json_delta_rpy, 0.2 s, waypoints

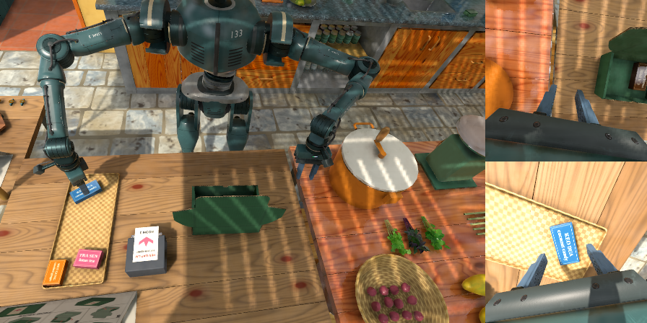R 470 -459 74, 2 -3 -100, -77 -64 0, 76. L 458 341 210, 25 0 -97, 0 -100 0, 36. Base. Camera 991 22 1023, -57 10 -81, 0 99 12

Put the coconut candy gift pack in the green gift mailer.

{"right": {"position": {"x": 0.0, "y": 0.0, "z": -31.0}, "rotation": {"roll": 0.1, "pitch": -0.1, "yaw": 1.7}}, "left": {"position": {"x": -0.1, "y": -0.2, "z": -0.2}, "rotation": {"roll": -0.1, "pitch": -0.3, "yaw": 0.1}}, "base": {"forward": -0.2, "left": -0.7, "turn_left": 0.0}}
